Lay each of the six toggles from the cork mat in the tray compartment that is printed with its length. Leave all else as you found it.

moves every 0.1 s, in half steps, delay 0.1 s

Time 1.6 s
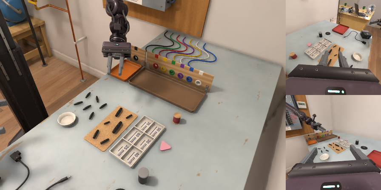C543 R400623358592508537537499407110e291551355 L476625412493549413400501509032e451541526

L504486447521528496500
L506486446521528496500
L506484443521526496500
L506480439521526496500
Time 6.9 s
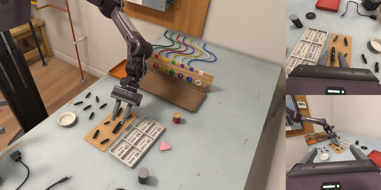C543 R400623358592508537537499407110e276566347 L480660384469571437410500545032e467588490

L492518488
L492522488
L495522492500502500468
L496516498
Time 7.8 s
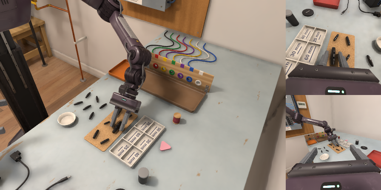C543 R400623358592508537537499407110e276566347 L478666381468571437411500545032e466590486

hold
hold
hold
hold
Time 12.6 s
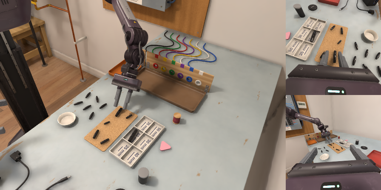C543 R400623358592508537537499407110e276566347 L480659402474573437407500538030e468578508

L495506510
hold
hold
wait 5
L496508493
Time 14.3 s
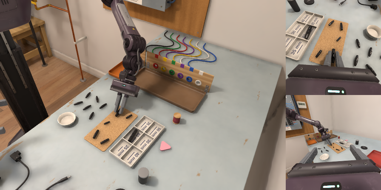C543 R400623358592508537537499407110e276566347 L478666401474573437408500538012e467581506

hold
hold
L498484501
L505468497499498498500
L531464482499494498500
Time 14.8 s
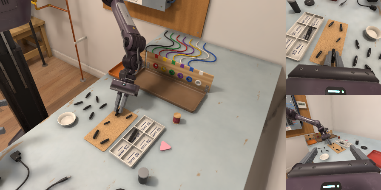C543 R400623358592508537537499407110e276566347 L479664401474573437407500538011e467580506

L557468467500488500500
L578478454498482501500
L588486448497478499500
L590494448497478499500
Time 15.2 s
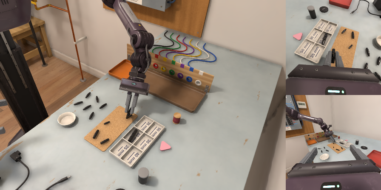C543 R400623358592508537537499407110e276566347 L493658393481572434404500528011e469580501

L587500450499478498500
L573504457500482500500
L559506466500488500500
L541508478499492498500
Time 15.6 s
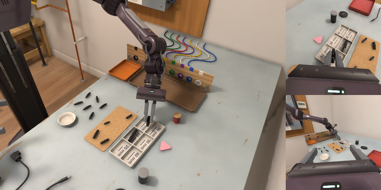C543 R400623358592508537537499407110e276566347 L511659382490572431401500514011e471582486

L523508487
L509506496
hold
hold
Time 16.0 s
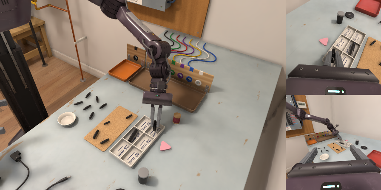C543 R400623358592508537537499407110e276566347 L516661379493572431401501511011e471582478

hold
L497506499
L498514497
L497518495
L497518499
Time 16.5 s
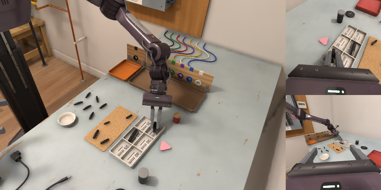C543 R400623358592508537537499407110e276566347 L516663378493572431401500511011e471583476

L497514502
L497508502501500502510
L498502501501500502506
L499498503
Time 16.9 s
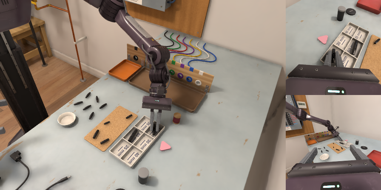C543 R400623358592508537537499407110e276566347 L516666378492572431401500511011e470584473

hold
hold
hold
hold
hold
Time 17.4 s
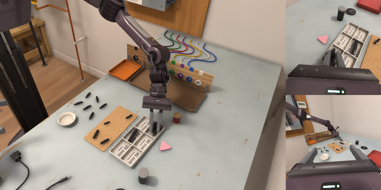C543 R400623358592508537537499407110e276566347 L516666378492572431401500511017e470583473

L496484501
L488468500499500498511
L458466501499502498500
L426472500498506501500
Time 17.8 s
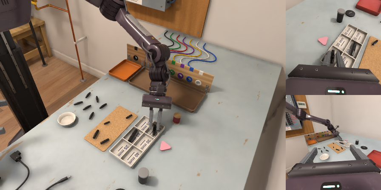C543 R400623358592508537537499407110e276566347 L515663378493572431401500511017e471583476

L405478497498508501500
L396484494500510500500
L391492495500512500500
L392496496498512501500
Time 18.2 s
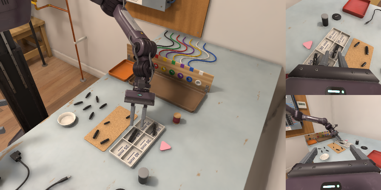C543 R400623358592508537538499407110e276566347 L495658377489572431401500517028e470584488

L394498495498512501500e485518517
L399502495500510500500
L410504497500508500500
L428506499500506500500
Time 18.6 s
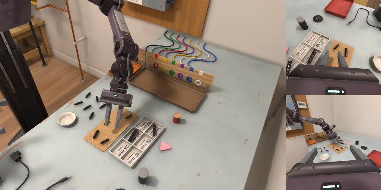C543 R400623358592508537537499407110e276566347 L472658376483571432403500525028e467588493

L451508498
L471508500
L487506502
hold
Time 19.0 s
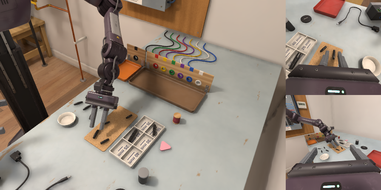C543 R400623358592508537537499407110e276566347 L460660375481572433404500527028e465590494

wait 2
L498498501
L498500501
L497508495498502501500
L495516489
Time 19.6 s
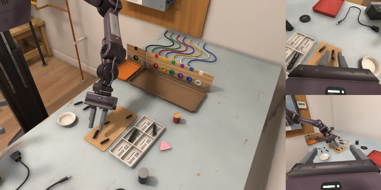C543 R400623358592508537537499407110e276566347 L460660375481571433404500528028e465590494

L495520489
L498520494500500500472
L499516498
L500510500
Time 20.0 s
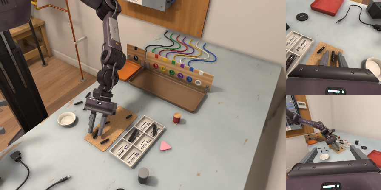C543 R400623358592508537537499407110e276566347 L459665372480571433404500528028e464592491

hold
hold
hold
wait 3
L499484503
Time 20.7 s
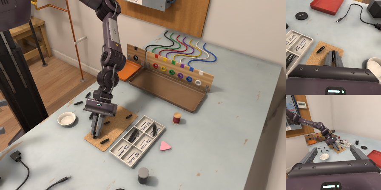C543 R400623358592508537537499407110e276566347 L459666372480571433404500528009e464593490

L504470499
L530464483500492500500
L557468467500484500500
L576478455500478500500
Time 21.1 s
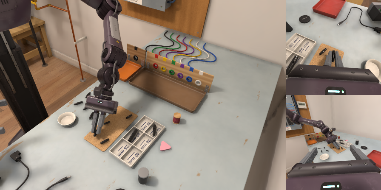C543 R399623358592508537537499407110e276566347 L462661371482571432403500526009e465591490

L586486449497472499500
L588494448497470499500
L584500450499472498500
L573504457499478498500
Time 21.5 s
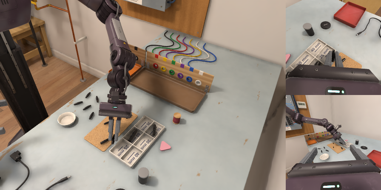C543 R400623358592508537537499407110e276566347 L480658359495570429400500507009e466591480

L557506467499484498500
L537508480
L521508489500496500500
L511504498
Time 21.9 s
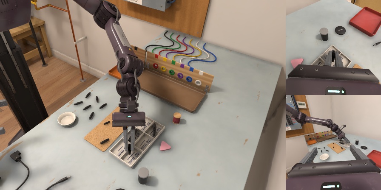C543 R400623358592508537537499407110e276566347 L493660351504570429400500495009e465591469

hold
L499498503
hold
L499500503
L501508497
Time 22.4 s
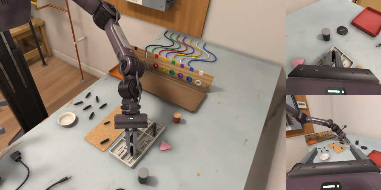C543 R399623358592508537537499407110e276566347 L495661351505570429400500494009e465591468

L500514493
L499516496497500499500
L498518501
L498516504
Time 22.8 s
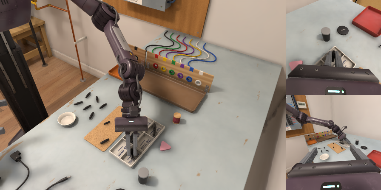C543 R400623358592508537537499407110e276566347 L495663349505570428400500494009e464592465

L498508501500500500510
L499504503500500500507
hold
hold
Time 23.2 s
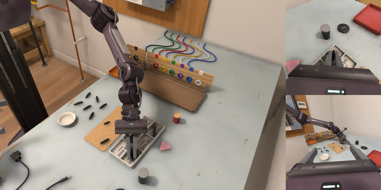C543 R400623358592508537537499407110e276566347 L495666349505570428400500494009e463592465

hold
hold
hold
hold
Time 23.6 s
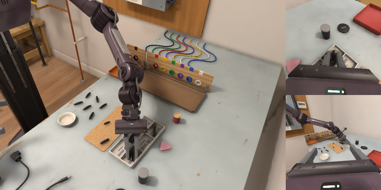C543 R400623358592508537537499407110e276566347 L495666349505570428400500494019e463592465

hold
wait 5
L499484503
L496470505500498500533
L483464514500490500500
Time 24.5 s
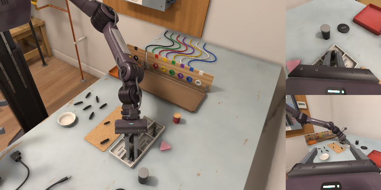C543 R400623358592508537537499407110e276566347 L495665349505570428400500494016e463592465

L467466526500480500500
L457474533500472500500e488526555
L453484533500468500500
L451492534500466500500
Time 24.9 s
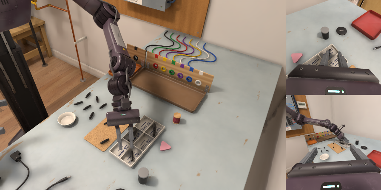C543 R400623358592508537538499407110e276566347 L489658354515570430402500480035e463595476

L454496532500466500500
L454500532500468500500
L454502532500470500500
L456504531500474500500
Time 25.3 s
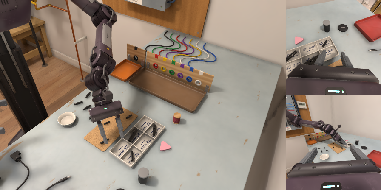C543 R400623358592508537537499407110e276566347 L478657361532570436410500455049e459599484

L461508528500480500500
L471510521500488500500
L481508515
L491504508
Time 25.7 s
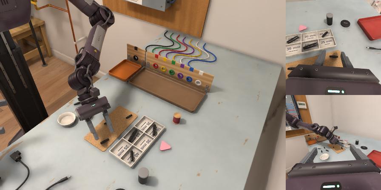C543 R399623358592508537537499407110e276566347 L470659367541570442419500442049e456602487

L498502504
hold
hold
L504508495
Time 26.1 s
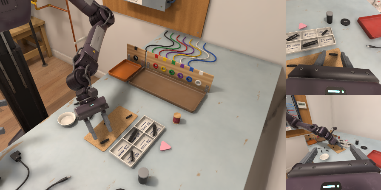C543 R400623358592508537537499407110e276566347 L468660367541570442419500442049e456602487

L507518488
L507522488497500499500
L506522491497500499460
L503518498500500500460
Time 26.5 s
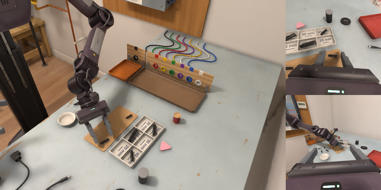C543 R400623358592508537537499407110e276566347 L470663365542570442419500442049e456602485

L500510500500500500460
L499504503
hold
L501500504500500500460
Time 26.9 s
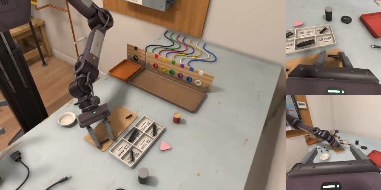C543 R399623358592508537537499407110e276566347 L470666364542570442419500442041e455603483

hold
hold
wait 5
L501486502
L506470506500498500500
